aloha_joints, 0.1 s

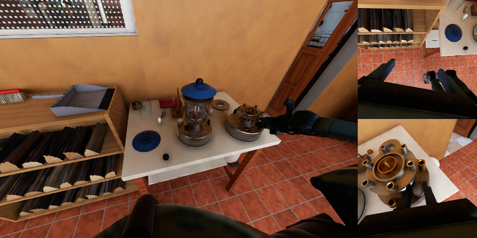R joints 73 99 -92 116 -138 40 62, 437 -518 94, 67 -23 -70, -32 -95 0, 28. L joints 141 99 -100 130 -78 101 19, 320 380 291, 41 -11 -91, -26 -97 0, 110. Torso joints 354. Base. Camera 112 -19 492, 75 -18 -64, -23 -97 0
[2.453, 1.732, -1.752, 2.265, -1.354, 1.767, 0.337, 1.00, 1.266, 1.733, -1.609, 2.027, -2.403, 0.699, 1.076, 0.26, 0.354, 0.000, 0.000, 0.000]

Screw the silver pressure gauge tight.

[2.453, 1.731, -1.752, 2.266, -1.353, 1.768, 0.338, 1.00, 1.276, 1.698, -1.616, 2.049, -2.485, 0.818, 1.253, 0.16, 0.354, 0.000, 0.000, 0.000]
